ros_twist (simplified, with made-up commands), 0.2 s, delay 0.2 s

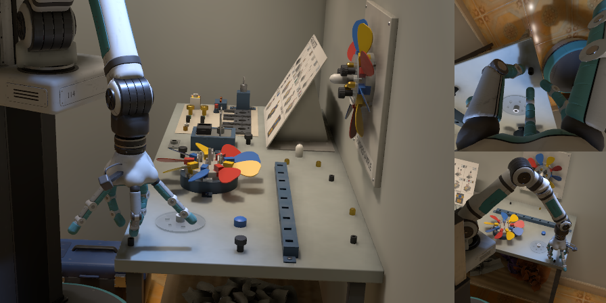R 479 -281 46, 0 0 -100, -67 74 0, 39, tips 0 -27 147, 113 -36 129, 16 22 146, -16 22 147, -112 -36 130. Camera 1183 -1358 614, -40 86 -31, 90 43 3

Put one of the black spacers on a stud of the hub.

twist: {linear: {x: -0.001, y: 0.002, z: -0.057}, angular: {x: 0.00, y: 0.00, z: 0.00}}
gripper: {position: 0.026}
thumb: {thumb_x: 0.000, thumb_y: 0.013, thumb_z: 0.000}
index: {index_x: 0.000, index_y: 0.000, index_z: 0.000}
middle: {middle_x: -0.009, middle_y: -0.009, middle_z: 0.000}
ring: {ring_x: 0.007, ring_y: -0.013, ring_z: 0.000}
little: {little_x: 0.000, little_y: 0.000, little_z: 0.000}
